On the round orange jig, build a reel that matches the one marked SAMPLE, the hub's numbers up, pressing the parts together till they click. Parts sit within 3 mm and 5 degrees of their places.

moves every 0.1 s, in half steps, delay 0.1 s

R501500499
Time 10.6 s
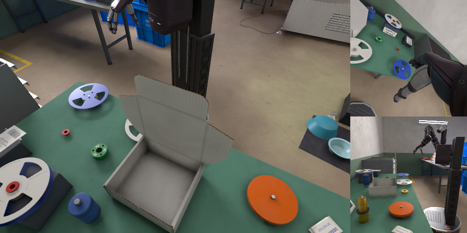C548 R452578436500600500421500438081t513490603i518589604m503590605r489590602l476588586e431502497

Rm500499500
Ri498500500m500484499r500491501l500498501
Ri496500500m500463488r500464495l502480506
Ri496500500m501452468r502446473l505455497
Ri497500500m502463463r502455456l506448474
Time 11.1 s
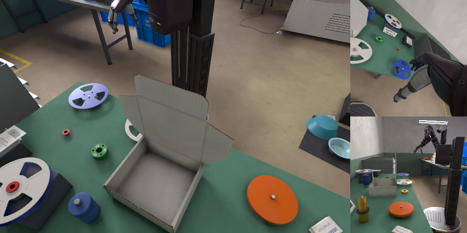C548 R452578436500600500421500438065t513490603i514589604m504545585r490544589l479555590e431502497

Rm502483472l504466460
Rr501496480l502488467
Rm500499494l500499487
Rt500501500i500499500m500500496r500501495l500501495
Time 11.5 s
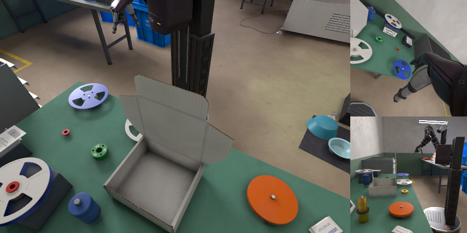C548 R452578436500600500421500438061t513489603i513589604m505536565r492533559l482532552e431502497

R494508497t500508501i499491500
R483522491500502500500t500512496i500488495
R469538485500504500500t500515490i500485488
R457554478500506500500t500512489i500491491
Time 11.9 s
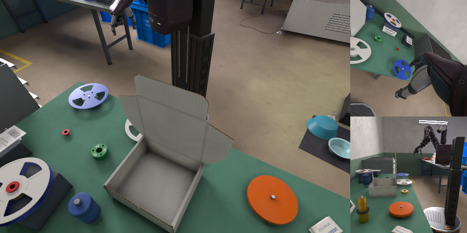C548 R447584434500600500420500440038t513504598i513572597m505537563r492534555l482533550e429504494

R446566472500508500500t500511499i500491500m500500499r500500499
R441572470500508500500t500501498i500499497m500500499r500500501
R439574470499508501500t500505498i501494498r500500499e460554461
R439574470499508501500t501515493i502486493m500500498r500500498l500500498e453564462
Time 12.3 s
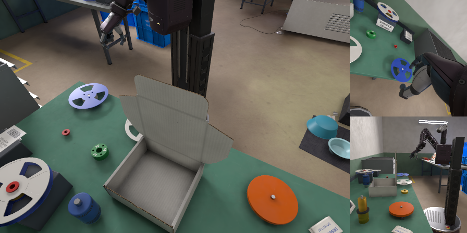C548 R435598429500600500417500444030t513510595i513568594m505537562r492534555l482533550e422514486

R439574470499508501500t502525492i503478492m500500497l501500498e444576467
R439574470500508500500t500498498i500503499m500500501r500500501l500500501e446580472
R437576468500508500500t499486500i498514501l500500501e455578476
R440576469499508501500m500500502e457584480
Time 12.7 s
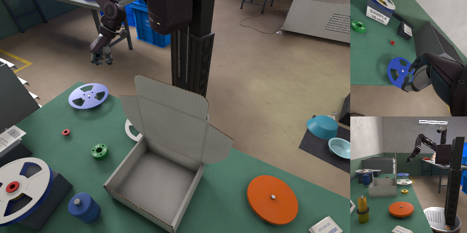C548 R420616421501600501414501449024t513514592i513565592m505537562r492534555l482533550e411530480

R441574470499508501500m500500501l500500501e459588486
R439574470499510501500i500503500e462592492
R439572470499510501500e472586494
R443568471499508501500e477584497
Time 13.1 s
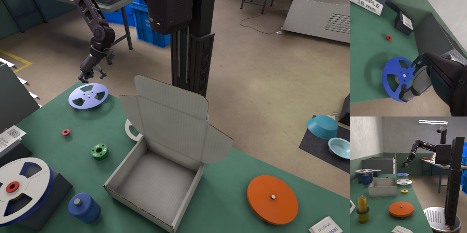C548 R407632415500600501411501455032t513509592i513570592m505537562r492534556l482533550e403549477

R454556477499506501500e484570498
R465542483e490552501
R479524489499502501500e496536498
R493508496499502501500
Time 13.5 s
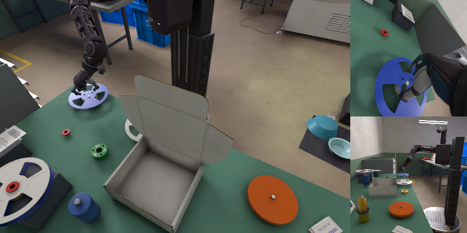C548 R400640411500600501410500457032t513509592i513570592m505537562r492534556l482533550e401561477

hold
hold
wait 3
R504498502
hold
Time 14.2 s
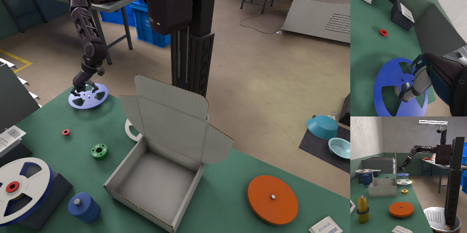C548 R401640412500600500409500458032t513509592i513570592m505537562r492534556l482533550e401562477

hold
R503500500
R504512499
R504526499
R504530499
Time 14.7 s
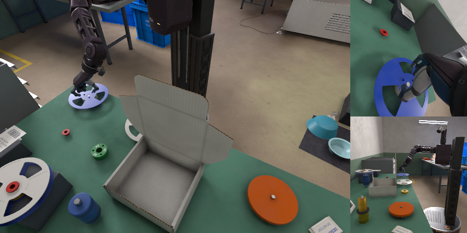C548 R401642411500600500409500458032t513509592i513570592m505537562r492534556l482533550e401564476

R503526500e497530500
R503524500e497532506
R501520501e496528507
R501512501
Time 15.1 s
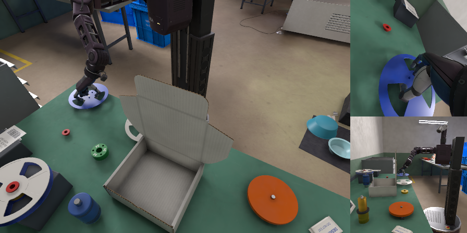C548 R401648411500600500409500457032t513509592i513570592m505537562r492534556l482533550e401570476

hold
hold
hold
Rt500505499i500495500
hold
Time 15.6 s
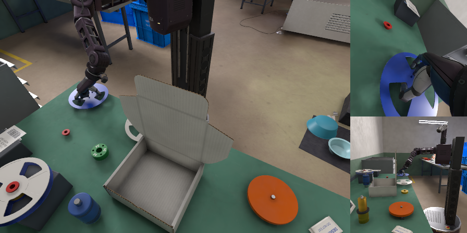C548 R401649411500600500409500458032t513509592i513570592m505537562r492534556l482533550e401571476

hold
Rt501505500i501495500
Rt501504500i501495500
Ri501495500
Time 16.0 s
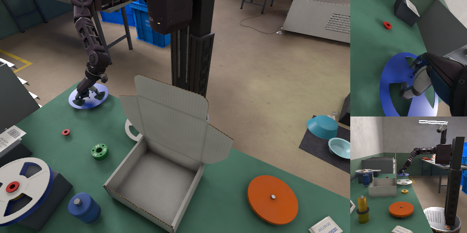C548 R401649411500600500409500458023t513515591i514564592m505537562r492534556l482533550e401571476

Rt500500499i500498499l501500499
Rm500500498r500500498l501500498
R503498500t500502500i500497499m500500497
R503496500t500503500r500500497l500500498
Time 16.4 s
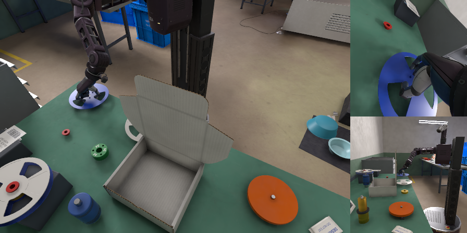C548 R401649411500600500409500458023t513514590i514562591m505537561r492534554l482533549e401571476

R501490499m500500497l500500498
R501484499r500500498
R501480501m500500498r500501498
R501476501t501503499i501497499
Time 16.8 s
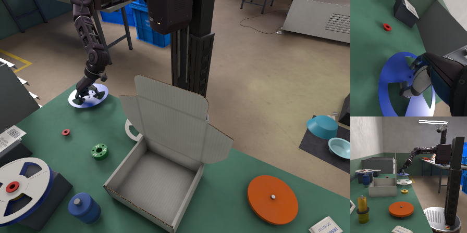C548 R401645411500600500409500457022t513515591i514562592m505537558r492534551l482533547e400569477

R501476501
R503478500
R503482500
hold
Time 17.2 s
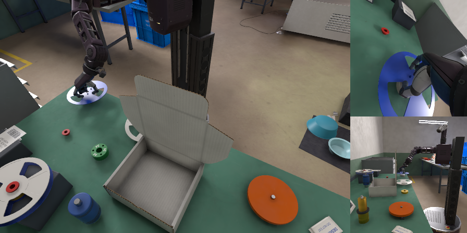C548 R401641411500600500409500458022t514515591i514562592m505537557r492535551l482533547e400566478

hold
hold
R507496510500496500500
R511490523501490501500
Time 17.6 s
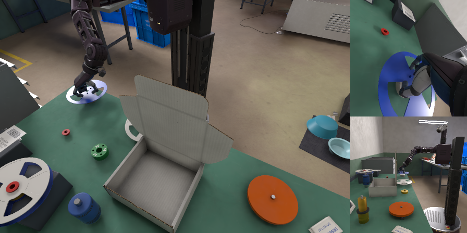C548 R401641412500600500410500457021t514515591i514562592m505537557r492535551l482533547e399565478

R517484544503482503500
R524480560503474503500
R526478569504470502500
R525478564504472502500
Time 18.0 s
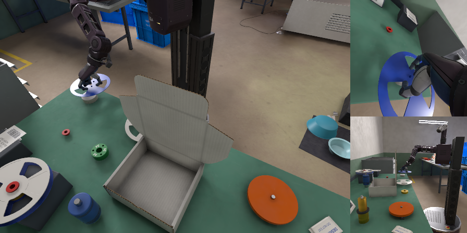C548 R406637426498600502420499439021t514515591i514562592m505537557r492535551l482533547e394559487

R520484550504478502500t499504499i500495499m500500499r500500499l500501499
R513490532504484502500m500500498r500501498l500501498
R508494514
Rt500502499i500497499
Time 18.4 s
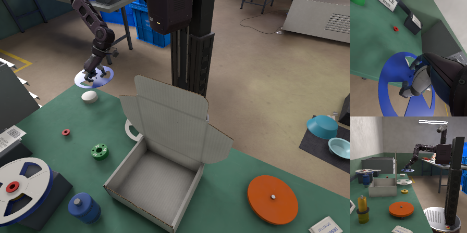C548 R408635432496600504427500432021t513516591i514562592m505537556r492535549l482534545e391556492

Rm500500501r500500501
Rl500500501
hold
B499503501
B498508502
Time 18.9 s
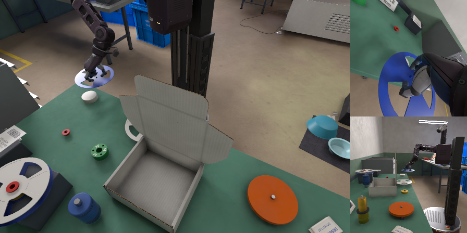C548 R408635432497600504427500432021t513516590i514562592m505537557r492535550l482534546e392556492

B496514502
B494519503
B492525505
B490531506
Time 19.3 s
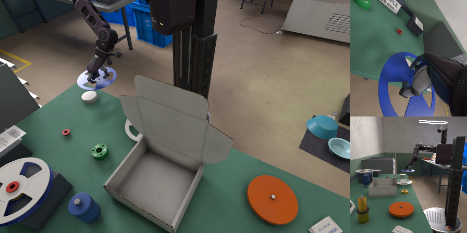C548 R416635425497600504427500431021t513516590i514562592m505537557r492535550l482534546e399556486

B488535507
B487540508
B486545508
B485548509
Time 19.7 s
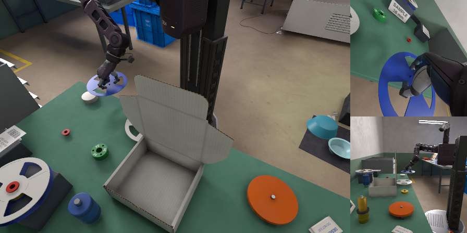C548 R434635414496600504429500430021t513516590i514562592m505537557r492535550l482534546e415556473

B483553510
B482556511
B481560511
B480561512
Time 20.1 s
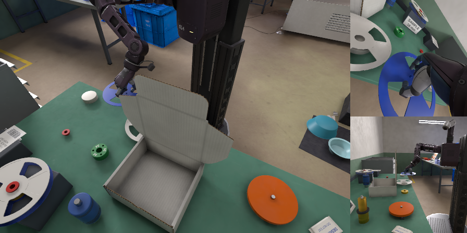C548 R458635397496600504431500427021t513516590i514562592m505537557r492535550l482534546e437556457

B479564512
B479566513
B478568513
B477569513
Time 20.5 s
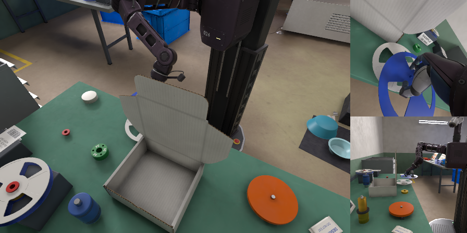C548 R484635381496600503434500425021t513516590i514562592m505537557r492535550l482534546e465556438

B477569513
B478569513
B478568513
B478567513
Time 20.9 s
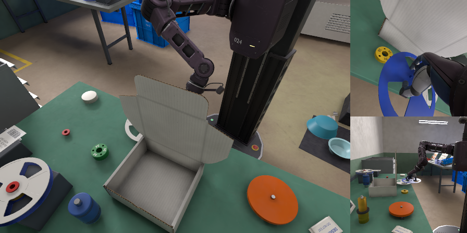C548 R520635361496600503437500422021t513516590i514562592m505537557r492535550l482534546e495556419

B479565513
B480564512
B480562512
R501500501 B481559511
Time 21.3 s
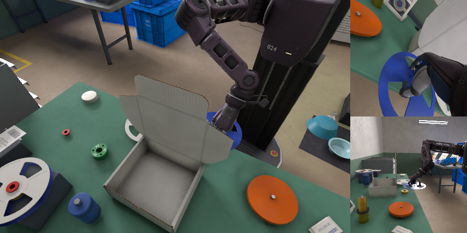C548 R547635347496600503440500420021t513516590i514562592m505537557r492535550l482534546e523556402

B482556511
B483552510
B484549509
B486544508
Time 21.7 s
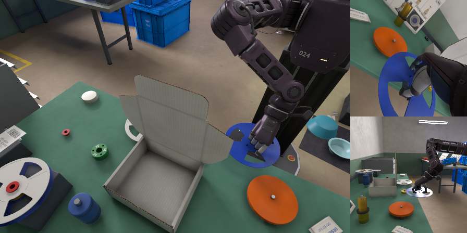C548 R577635334496600503443500418021t513516590i514562592m505537557r492535550l482534546e547556390

B487540508
B489535507
B491530506
B492525505
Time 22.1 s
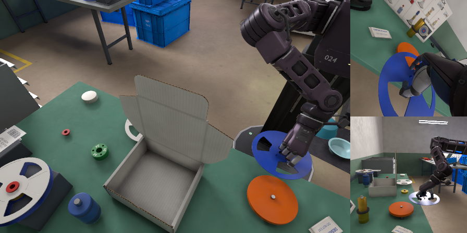C548 R592635327496600503444500417021t513516590i514562592m505537557r492535550l482534546e563556381

B494520504
B496513502
B497507501
hold
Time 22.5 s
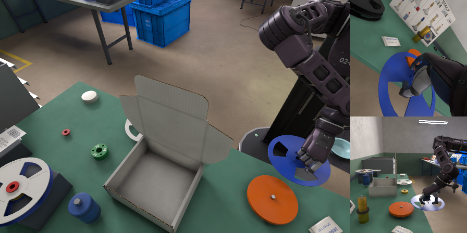C548 R601635323496600503445500416021t513516590i514562592m505537557r492535550l482534546e570556378

hold
hold
hold
hold
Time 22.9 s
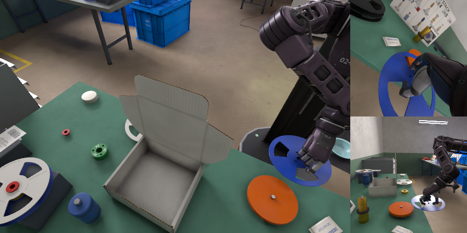C548 R601635324496600503445500416021t513516590i514562592m505537557r492535550l482534546e570556378

R493498490
R481500477500498500500
R463504458501496501500
R449508443501494501500
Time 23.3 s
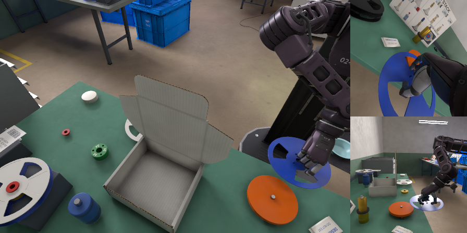C548 R596635319496600503446500416021t513516590i514562592m505537557r492535550l482534546e570556378

R441512432
R440514430499494501500t499502500i501495499
R441516435499494501500t499503499i501495498
R449518443499494501500t499504499i501494498m500500499r500500499l501500499
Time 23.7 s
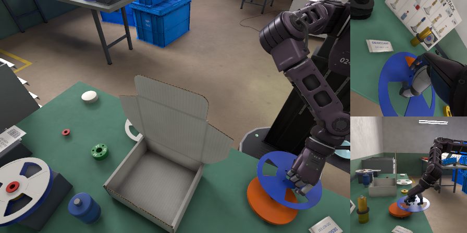C548 R583639304495600504450501413021t513516591i514562592m505537557r492535550l482534546e571560376

R466522461
R485522481m500501498e502536496
R496514493r500500499l500500499e497530500
Rt500503499i501496499
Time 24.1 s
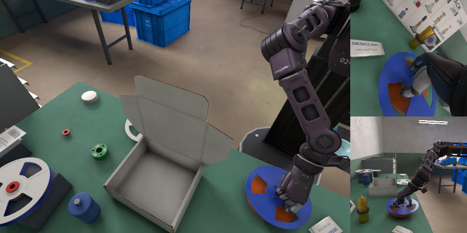C548 R578643299495600504451501413021t512516591i514562592m505537555r492535550l482534545e572567374

Rt500502499i500497499m500500501
Rr500500501l500500501
Ri500497499m500499502
R501498501499502499500
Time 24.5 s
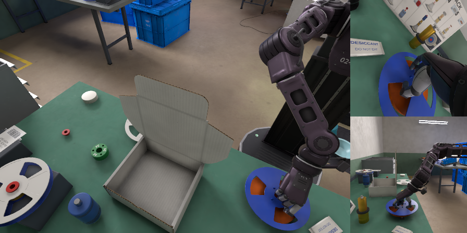C548 R578643298495600503451500413021t513516591i514562592m505537556r492535550l482534545e572567374

R500500500499506496500
R497502500
R496504498
R496508498
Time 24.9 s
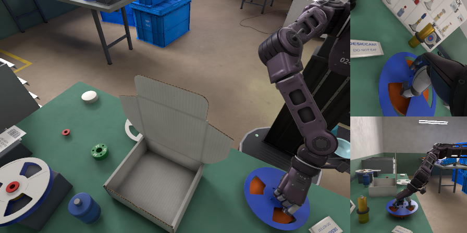C548 R577643298497600503449501414021t513516591i514562592m505537557r492535550l482534545e572568375

R500510500
R503510500
R503508500
hold
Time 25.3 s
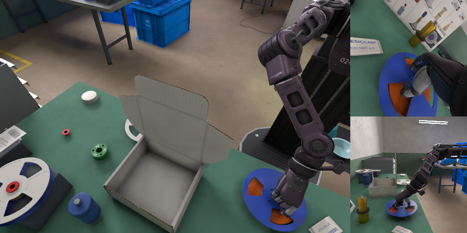C548 R577646298497600503449501414021t512516590i514562591m505537557r492535550l482534545e572569374

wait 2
Rt501501500
Ri500499500
Rt500499500i500501500
Rt499497500i500503500
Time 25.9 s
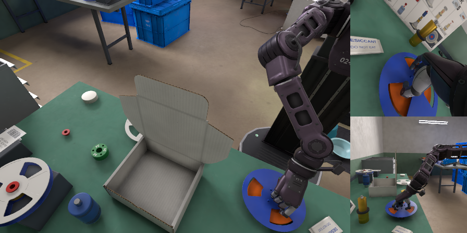C548 R577646298497600503449501414021t512516590i514563592m505537557r492535550l482534545e572569374

Rt499494500i499506500
Rt499487507i499516509m500500503r500500502l500500501
Rt500485512i499514513m500500504
Rt502488511i500513512m500500504l500500501
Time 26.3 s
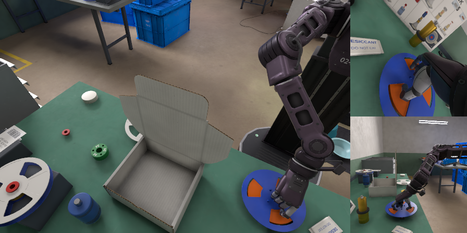C548 R577644298497600502449500414036t511505597i512570598m505536559r492535551l482534546e572569374

Rt502494506i501512507m500500503r500500502l500500501
Ri502514502l500500501
Rt501499501i502515500l500500501
Rt500499501i502513499r500500501l500500501
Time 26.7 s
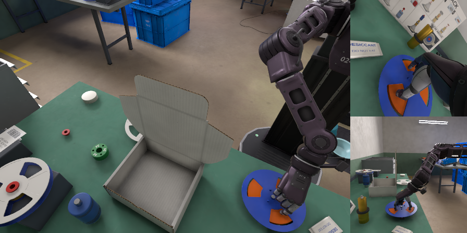C548 R577643298496600501449499414050t513497603i514582605m505536562r492535553l482534547e572568375

Ri501508499r500499502l501499503
hold
R501518504i500501500
R501508504t500504501i499495501
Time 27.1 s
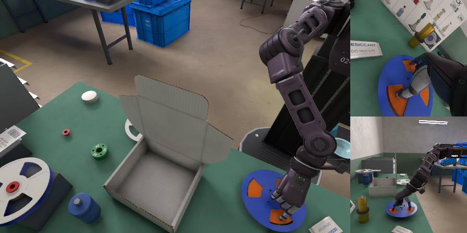C548 R577643298497600503449501414051t513498604i514586605m505536562r492534555l482533550e572568374

R498494507t500509501i499489502m500500498r500500498l500500498
R492482518499506501500t500509501i499487502m500500497
R483472535497514500500r500500497
R473472559496524498500t500504500m500500497l500500498
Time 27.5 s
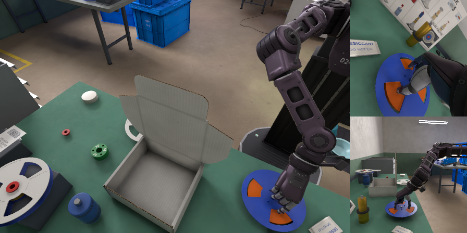C548 R574639303498600502443500418036t513507605i513574607m505536559r492534553l482533548e569565378

R464476578496532498500t500491499i500507498m500500503r500500502l500500502
R457480585496534498500i500507498r500500502l500500501
R454482582496536498500
R447486581497538497500r500500501l500500501
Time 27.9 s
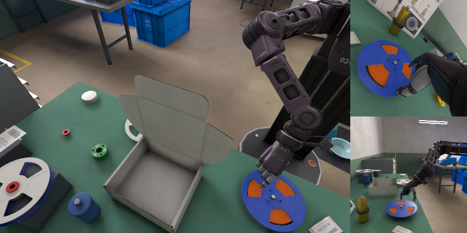C548 R564635321499600498424498436048t513498604i513580605m505536562r492534554l482533549e560561392

R440490573497536497500
R432494567496536498500e476492562
R426498562496536498500
R422506554497536497500
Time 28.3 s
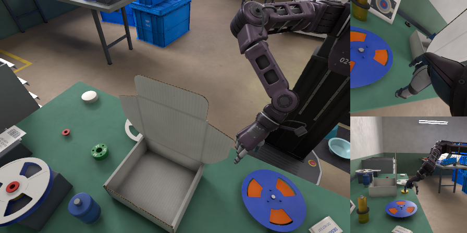C548 R549634335500600495409498459049t513497604i513580605m505536562r492534555l482533550e555560405

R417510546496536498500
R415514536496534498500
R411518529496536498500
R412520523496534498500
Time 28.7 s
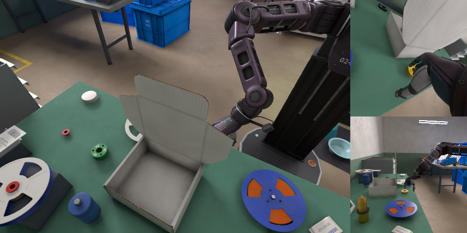C548 R530638342501600491401499484049t513497604i513580605m505536562r492534555l482533550e553564411

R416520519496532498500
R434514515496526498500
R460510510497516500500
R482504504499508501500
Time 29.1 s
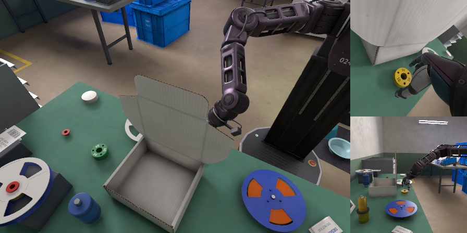C548 R517641345501599489400501500049t513497604i513580605m505536562r492534555l482533550e553567411

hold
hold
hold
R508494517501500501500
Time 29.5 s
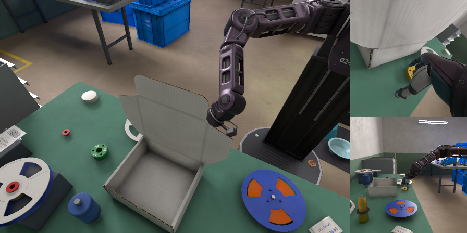C548 R517641345500599488400500501049t513497604i513580605m505536562r492534555l482533550e553568410

R510490537504500502500
R508484564507500502500
R498484576510500499500e493478559
R465494541511500500500e498494521
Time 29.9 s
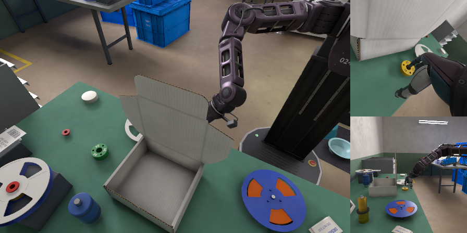C548 R516639359500600494400500501049t513497604i513580605m505536562r492534555l482533550e551564420

R437508494511500500500e502522470
R441514470510500499500
R464512471506500500500
R485504484
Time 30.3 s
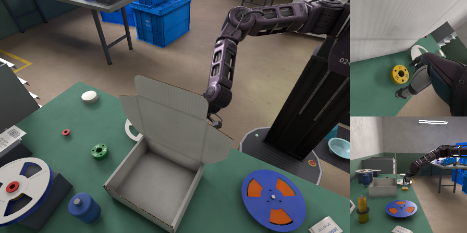C548 R505641354500600500400500501049t513497604i513580605m505536562r492534555l482533550e552568413

hold
hold
hold
R501500499501494501500
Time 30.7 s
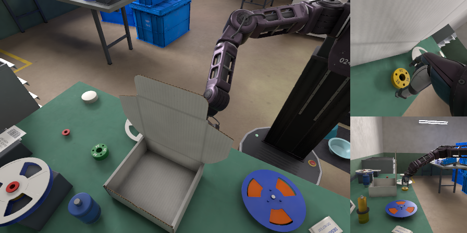C548 R505641354500600500400500500049t513497604i513580605m505536562r492534555l482533550e552569412

R501498499501486501500
R501498501500478500500
R500498503500470500500
R498498504500466500500
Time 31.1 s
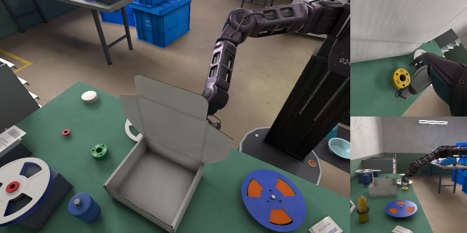C548 R505641354499600501402500482049t513497604i513580605m505536562r492534555l482533550e552569415

R499498501500464500500
R499498501500462500500
R499496501499462501500
R500496503499464501500
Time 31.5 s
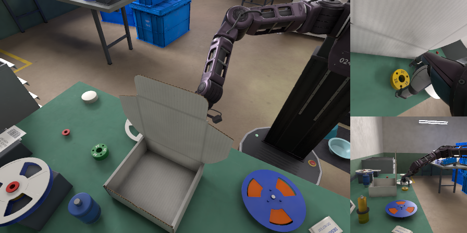C548 R504641354499600500411499455049t513497604i513580605m505536562r492534555l482533550e551568420

R500498503500464500500
R499500501500466497500
R499498501500466500500
R500496503499474501500
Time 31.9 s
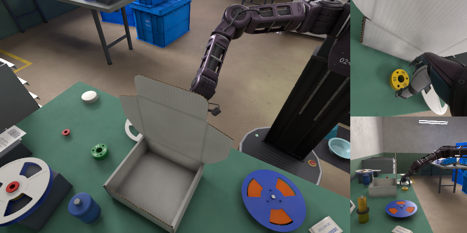C548 R503641355499600500425500434049t513497604i513580605m505536562r492534555l482533550e551569423

R501498501499482501500
hold
hold
hold
